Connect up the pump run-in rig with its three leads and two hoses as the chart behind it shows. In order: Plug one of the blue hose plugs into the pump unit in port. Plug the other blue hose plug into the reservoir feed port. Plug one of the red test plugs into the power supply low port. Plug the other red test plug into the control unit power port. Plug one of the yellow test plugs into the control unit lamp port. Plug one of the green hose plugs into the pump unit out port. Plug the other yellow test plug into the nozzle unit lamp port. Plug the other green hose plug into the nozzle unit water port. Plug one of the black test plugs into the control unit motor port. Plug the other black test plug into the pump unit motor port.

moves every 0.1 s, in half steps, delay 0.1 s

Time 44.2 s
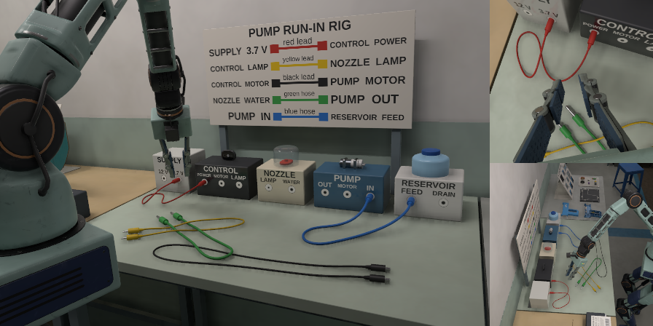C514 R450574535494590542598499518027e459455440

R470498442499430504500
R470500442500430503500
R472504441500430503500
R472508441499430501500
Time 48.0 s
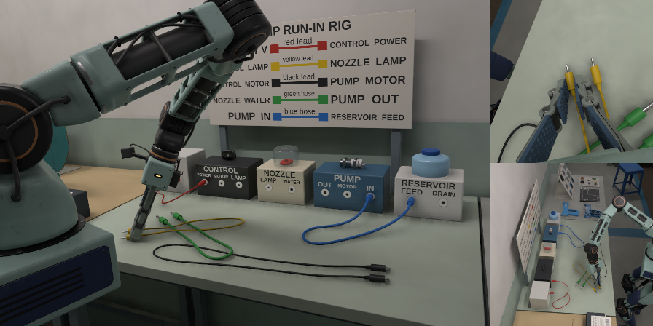C514 R431598491458591492483500598012e498490431

R517438514500526500500e501462465
R524442521500544500500
R528456523500558500500
R534468525500564500500
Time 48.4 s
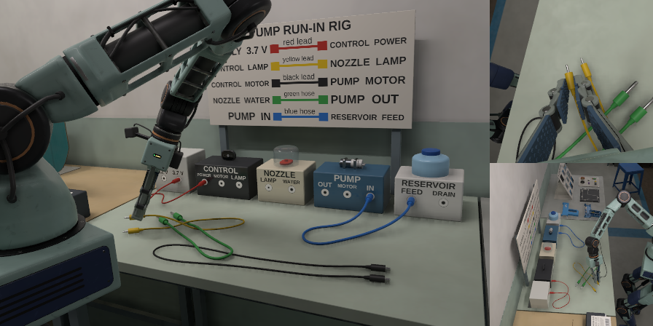C514 R434586494458591501502500600012e497481424

R538474527500566500500
R540480528500564500500
R541484530500566500500
R541490530500566500500
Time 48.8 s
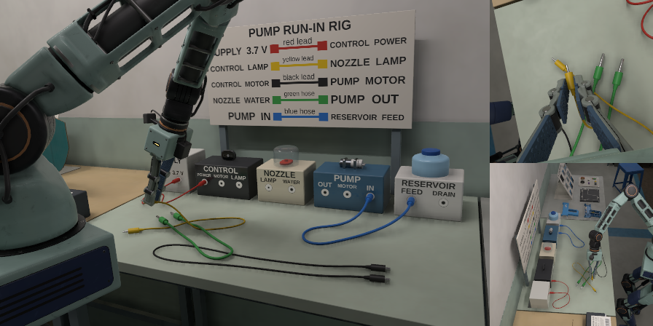C514 R442580500463591520549500587012e492468416

R544492530501566499500
R542496531500564497500
R542500531499566499500
R542502531499566499500
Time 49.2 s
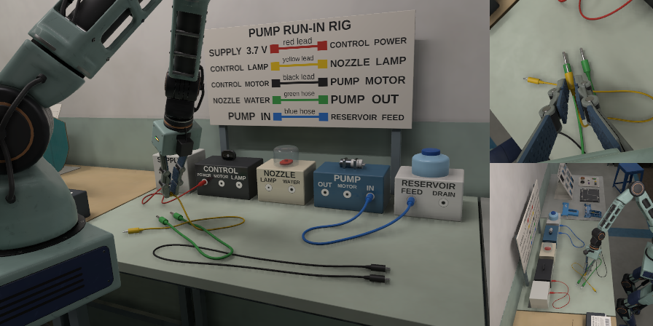C514 R451578506477591535585500553012e481456418

R542504531500564497500
R542508531500566497500
R541510533500568497500
R540512531500564497500
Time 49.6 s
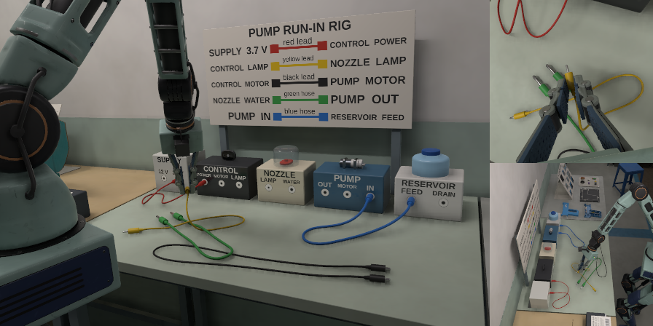C514 R460580513496591541600501506012e462448428

R538516533499560496500
R537518534499548496500
R534522534500536497500
R527522527500520497500
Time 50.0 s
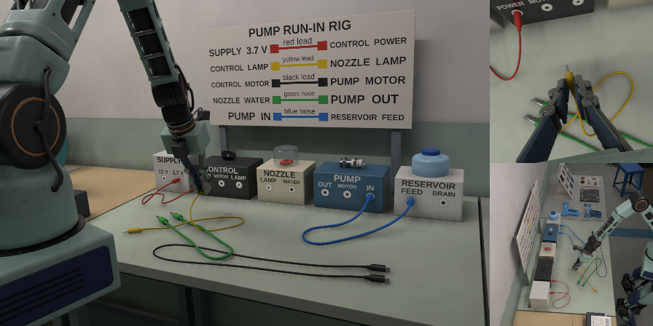C514 R468583521515591539593500463012e444450442

R517518517
R507510507
hold
hold
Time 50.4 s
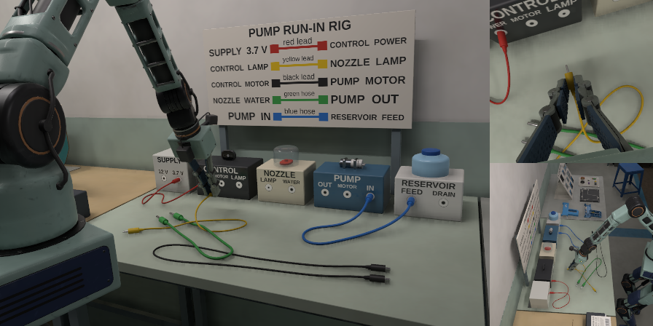C514 R472586525519591537589499455012e441454448

hold
R514502517
R528506534
R540510545
R545510551501502501500
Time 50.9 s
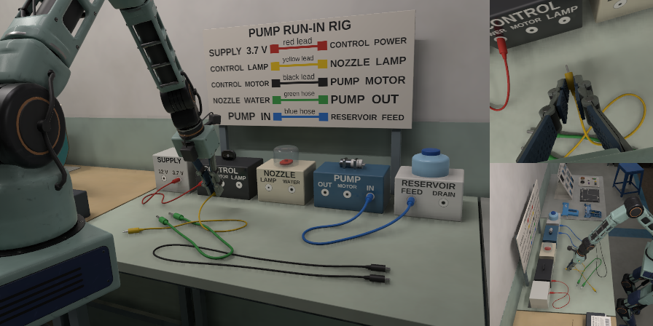C514 R475587528519591537589499455012e444456449

R540506548
R528504540
R518500530
R513500521
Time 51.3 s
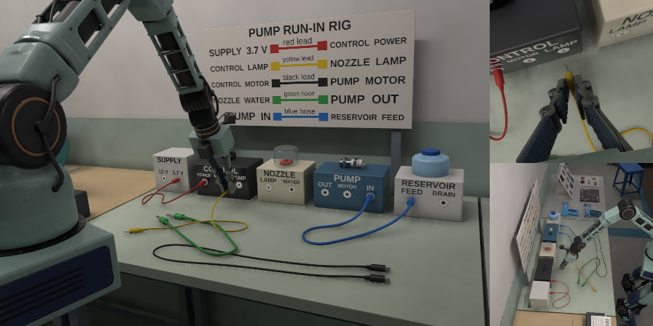C514 R483588539519591537589500455012e451463453

R508500517
R507500516
R510500518
R510498521
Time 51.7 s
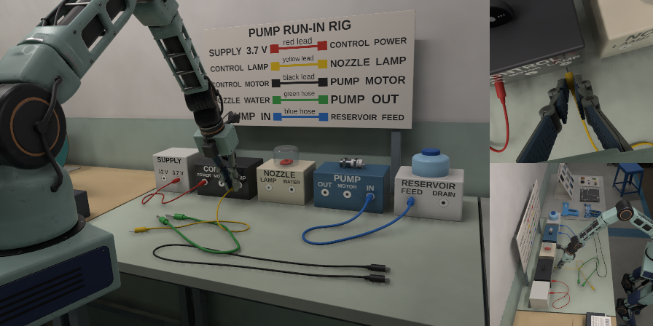C514 R486588543519591537589500454012e453466455

R513498524
R514498528
R513498524
hold
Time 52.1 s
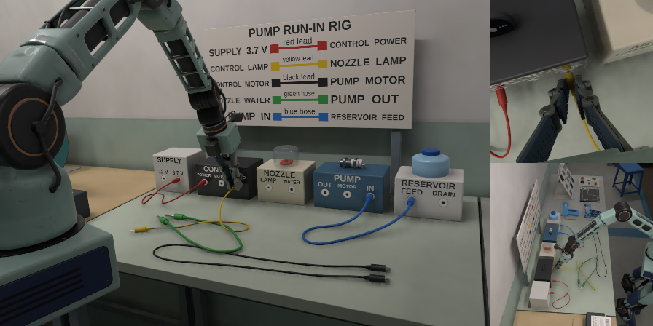C514 R487589545518592535589500455012e454469456

hold
R504496507
R501496499
R500496497
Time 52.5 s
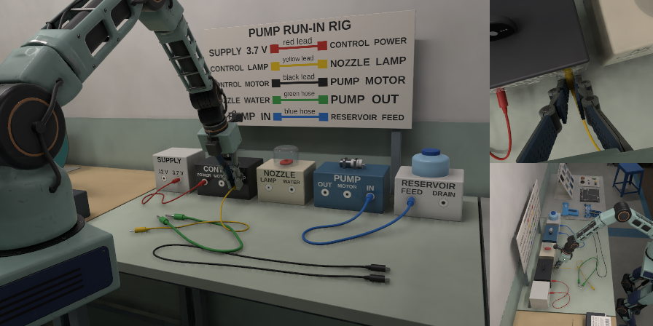C514 R487589546518592536589500455012e454469456

hold
hold
R500496497500500500515
hold
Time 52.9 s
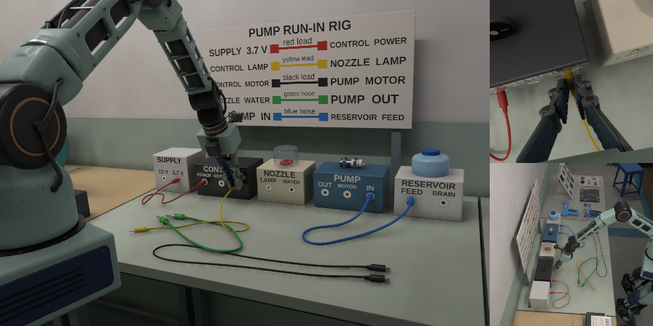C514 R487589546519591537589500455012e454468456

hold
hold
hold
hold
R499496499
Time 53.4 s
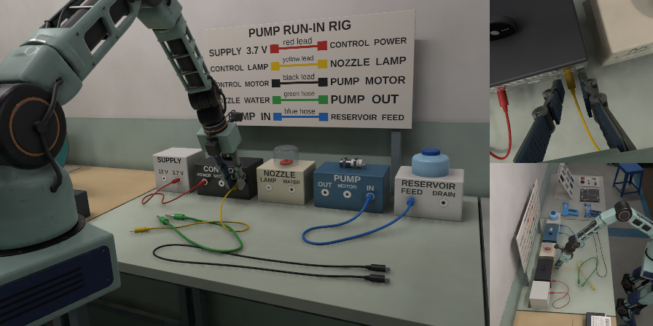C514 R487588545519591537589500455027e454468456

R497484494
R487466482500498500500
R473450465500492500500
R459444450500478500500
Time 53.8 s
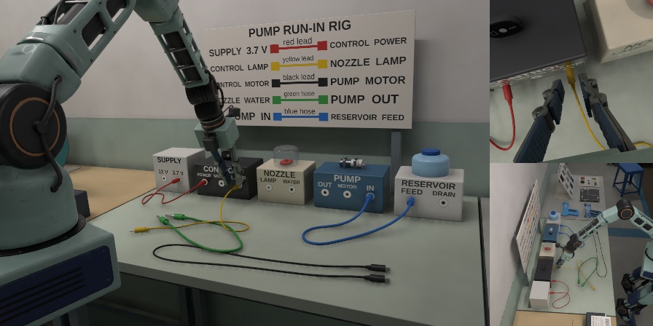C514 R485583543518591537590500456027e453465453

R445452439500458500500
R432466435499442501503
R427480438499438501500
R419496442500436503500
